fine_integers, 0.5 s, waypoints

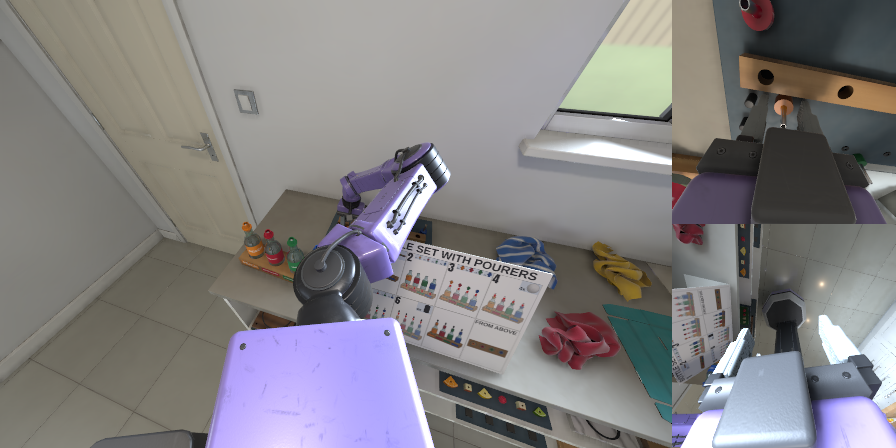R 483 -72 433, 0 0 -100, 0 -100 0, 94. L 169 708 36, 0 0 -100, 92 -38 0, 43. Base. Head 85 46. Camera 57 82 703, 6 69 -72, 100 -9 0
48346,-7216,43278,-31416,23,-4,9400,16923,70841,3630,26109,17467,-38,4325,0,0,0,14826,7985

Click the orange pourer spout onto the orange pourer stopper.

48340,-7289,43270,-31411,28,4,9400,16967,70854,2432,26130,17472,11,4325,9,-5,-2,14807,7980
